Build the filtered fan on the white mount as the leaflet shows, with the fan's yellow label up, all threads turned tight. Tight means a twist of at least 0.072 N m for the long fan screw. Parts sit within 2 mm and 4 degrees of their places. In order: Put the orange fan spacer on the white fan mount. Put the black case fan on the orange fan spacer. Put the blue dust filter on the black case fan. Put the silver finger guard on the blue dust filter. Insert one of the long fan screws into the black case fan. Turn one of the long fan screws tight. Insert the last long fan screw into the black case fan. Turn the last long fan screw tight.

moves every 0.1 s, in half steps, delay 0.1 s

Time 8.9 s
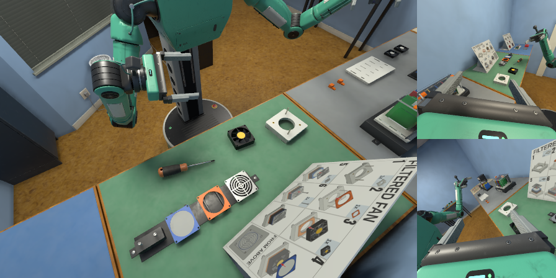C556 R491584362593521529519540410110e406652386 L639575435457517411415524546110e612632522

R563506487506504518500e509462449
R570510485507506522500e508454446
R572516483506510524500e508448444
R573522482504514526500e506444444
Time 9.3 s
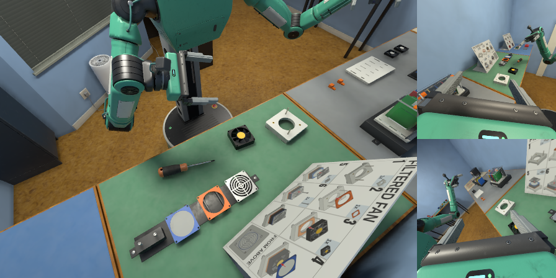C556 R506586359590533527509547412110e407644375 L639575435457517411415524546110e612632522

R570530479503516528500e504440445
R565536471501518529500e502432445
R559542464499522529500e499428448
R550548457497526528500e496426451
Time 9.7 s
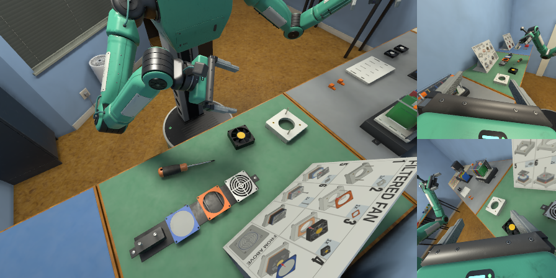C556 R520593354584551517489548413110e408631364 L639575435457517411415524546110e612632522

R538552450493528527500e493424457
R526556440491530527500e492424461
R514556431489532526500e491422465
R499554423488534524500e487422470
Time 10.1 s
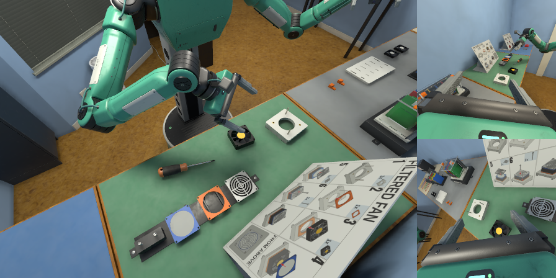C556 R528605342574567498463539416110e407615354 L639575435457517411415524546110e612632522

R486552416484534521500e481426477
R475548413483534516500e480432482
R465542412484532514500e479436486
R456536412484530514500e480438489
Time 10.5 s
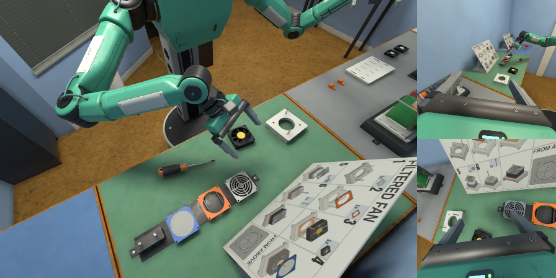C556 R525616324561575474439523425110e403600349 L639575435457517411415524546110e612632522

R450530415484530513500e479442493
R446524420485526511500e483450496
R444520428485524509500e480458499
R446516437486520507500e484462500
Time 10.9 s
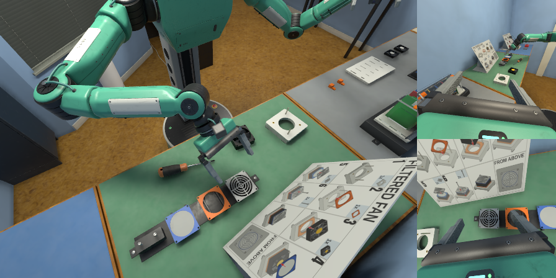C556 R515622306547576454423510437110e399588348 L639575435457517411415524546110e612632522

R450510444488518505500e487472501
R456506454491514504500e489478501
R464506464493512504500e494482500
R473502475493508502500e498486500
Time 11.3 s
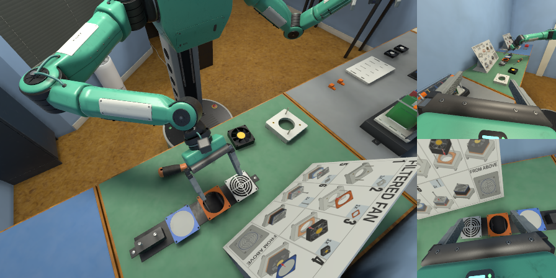C556 R506625295538573443416502446110e395581348 L639575435457517411415524546110e612632522

R485500486496504501500e498488500
R491498496e500498500
Re504504499
hold
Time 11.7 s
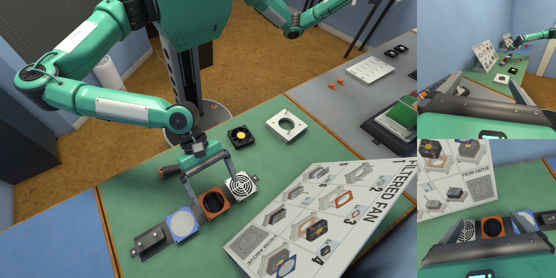C556 R503625292536572441414500449110e394579348 L639575435457517411415524546110e612632522

hold
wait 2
R497498503
hold
hold
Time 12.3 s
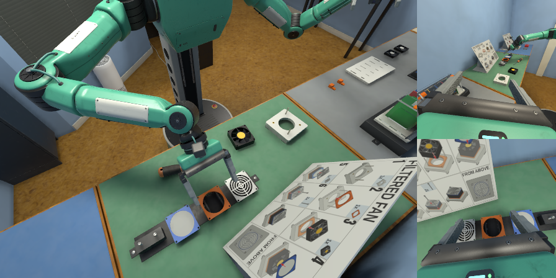C556 R503625292536572441414500448110e393579348 L639575435457517411415524546110e612632522

hold
R498510501
R496526501
R493546502500502500500
R491558502500502500484
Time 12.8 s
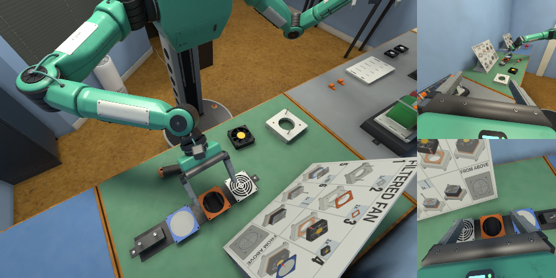C556 R502629292536572441414500449110e393581349 L639575435457517411415524546110e612632522

R489564503e504522501
R489560503e504518501
R493542502
R495528503
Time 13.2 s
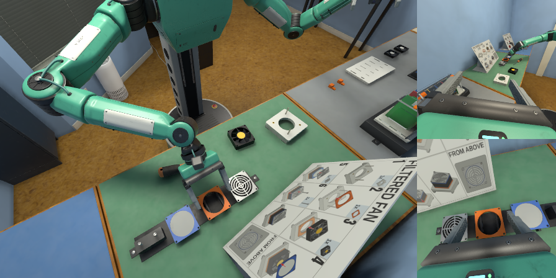C556 R501642293535572440414500449094e393585349 L639575435457517411415524546110e612632522

R498514501500502500500
hold
hold
R498496501
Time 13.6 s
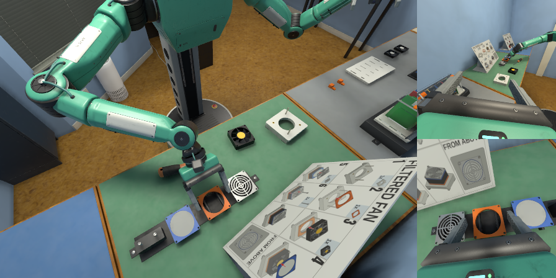C556 R500645293535572440413500450094e394587349 L639575435457517411415524546110e612632522

hold
hold
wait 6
R499508496
R502520492
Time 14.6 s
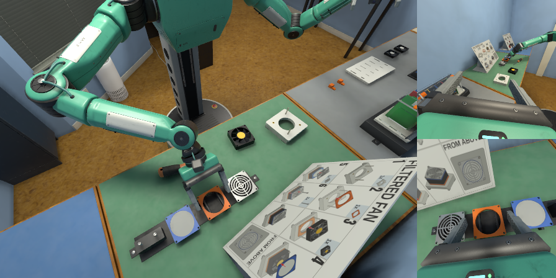C556 R500644293535572440413500450094e393587349 L639575435457517411415524546110e612632522

R501526494
R500524498
R498512501
hold
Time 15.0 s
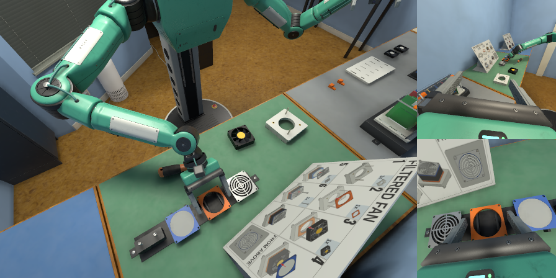C556 R501650291535572440413500450094e395589349 L639575435457517411415524546110e612632522

R498498501
R498498501498500500481
hold
hold
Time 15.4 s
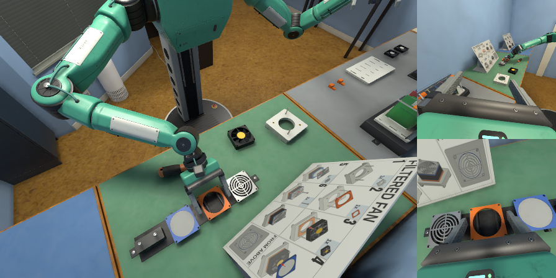C556 R501650291535572440413500450082e395589349 L639575435457517411415524546110e612632522

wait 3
R500482500
R500462500
R500436502
R504424509e499468496
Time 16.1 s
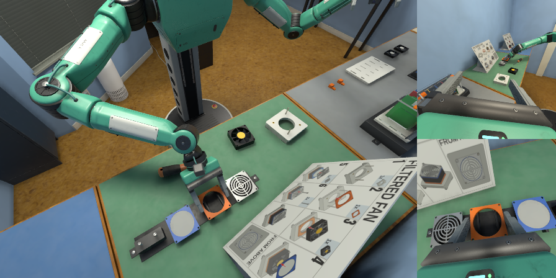C556 R501646291535572440413500450079e394588349 L639575435457517411415524546110e612632522

R525434533500498500500e513468491
R548454556500496500500e530484487
R565478575e545502485
R572490582500496500500e558510484
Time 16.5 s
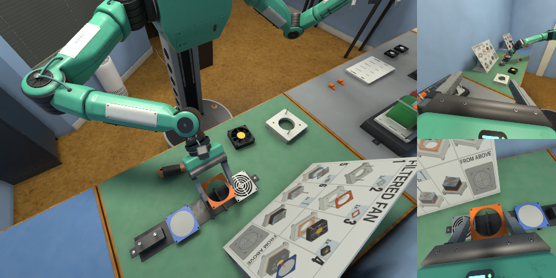C556 R506634297536572440414500449079e396583348 L639575435457517411415524546110e612632522

R573500587500496500500e566510484
R573500587500496500500
R575500587500496500500
R575500587500496500500
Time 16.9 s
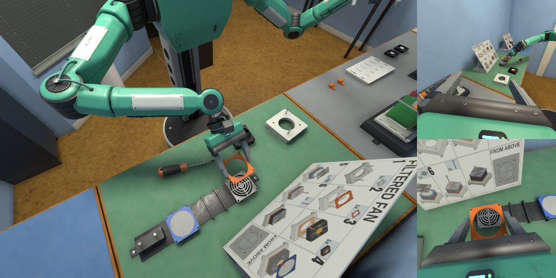C556 R521633315537572441415499447079e409585345 L639575435457517411415524546110e612632522

R573500587500496498500e586510493
R572500589500496498500
R572500589500496500500
R572500589500496500500
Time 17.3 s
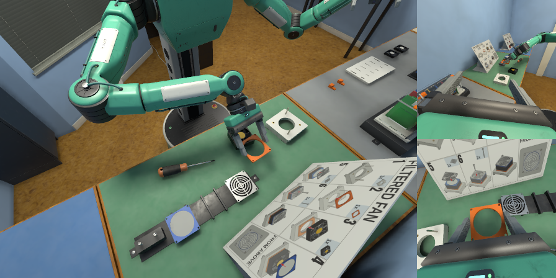C556 R537633333539571442417500444079e426587343 L639575435457517411415524546110e612632522

R573500587500494500500e596510510
R573500587e597506515
R573498587500496500500
R571500586500496498500
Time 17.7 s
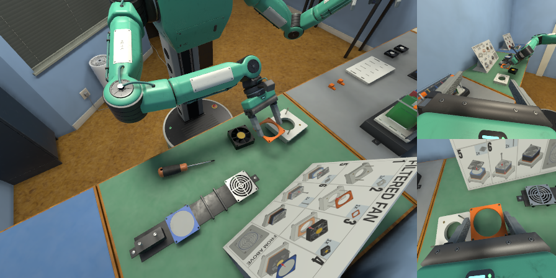C556 R553634351540572443419499442079e446590346 L639575435457517411415524546110e612632522

R565500579500496498500
R555498566500496500500
R541496550
R525498531
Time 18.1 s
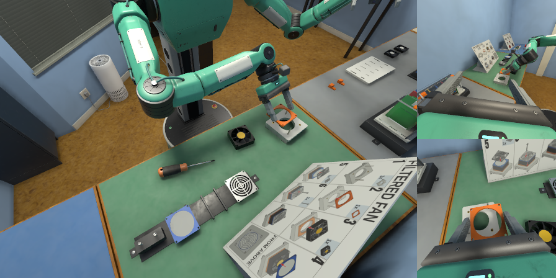C556 R567634367542572444420499440079e464592352 L639575435457517411415524546110e612632522

R509498515
R501498504
hold
hold
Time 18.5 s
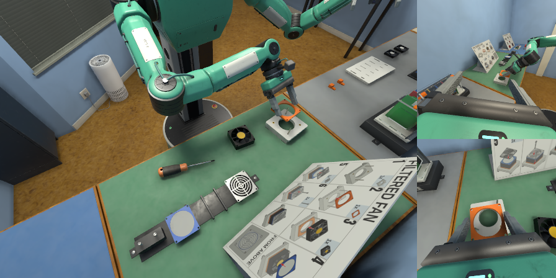C556 R570634372542572444420499439079e469593354 L639575435457517411415524546110e612632522

hold
hold
hold
hold
hold
R496498501
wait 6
R504502491e504496501
R511506482e504496501
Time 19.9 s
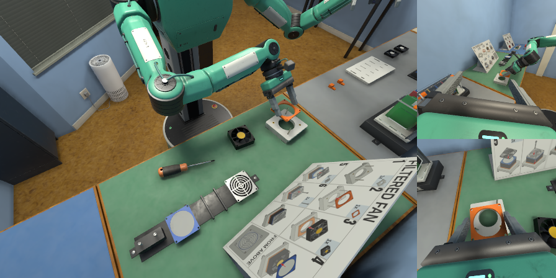C556 R570634372542572444421499439079e468593354 L639575435457517411415524546110e612632522

R514510477
R514510477
R508508484500502498500
R502506492
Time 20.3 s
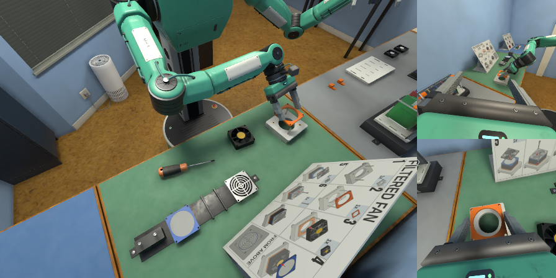C556 R573636367542572444420499439079e469593354 L639575435457517411415524546110e612632522

R498506500
R498508501
R498510501
R498510500
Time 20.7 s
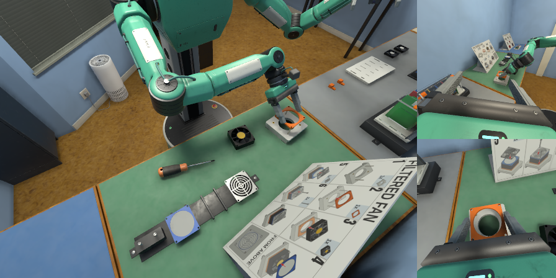C556 R574638366542571444420500440079e469594354 L639575435457517411415524546110e612632522

R496518499
R496526501
R498530501
R498528501
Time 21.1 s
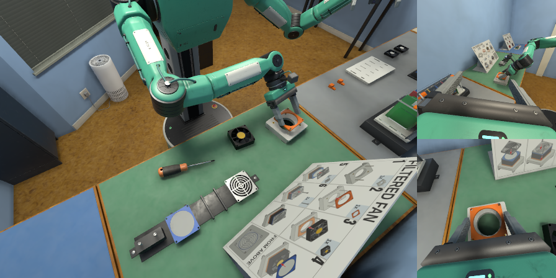C556 R574642366542571444420500440079e469596355 L639575435457517411415524546110e612632522

R498522501
R498514501
hold
hold
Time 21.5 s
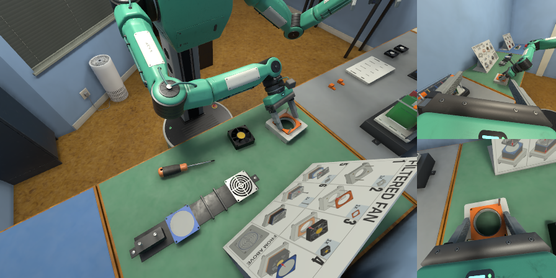C556 R574647366542571444420500440079e469599355 L639575435457517411415524546110e612632522

hold
R498500500500500500515
hold
hold
